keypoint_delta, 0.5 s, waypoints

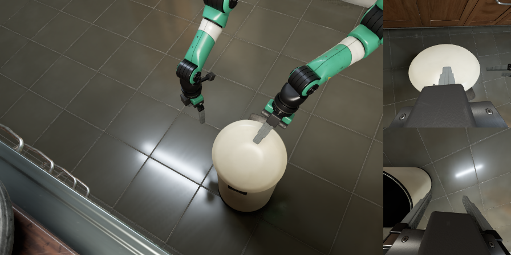R -86 971 590, 0 100 0, -53 0 85, 80. L 117 862 412, -43 87 -25, -78 -23 58, 0. Camera 1377, -9 88 47, 99 10 0

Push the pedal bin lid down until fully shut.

R499500500502499500501501499 L520591533519513522520513523
